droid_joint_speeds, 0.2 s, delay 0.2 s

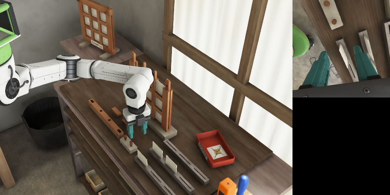R joints -13 66 86 102 -67 -98 38, 658 -291 1005, 0 0 -100, 82 -57 0, 46. Torso joints 547. Base. Camera -140 -813 1980, 66 39 -64, 51 -86 0

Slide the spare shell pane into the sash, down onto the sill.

[0.10, -0.19, 0.09, -0.13, 0.23, 0.14, -0.23, 0.51, 0.000, 0.000, 0.000, 0.00]
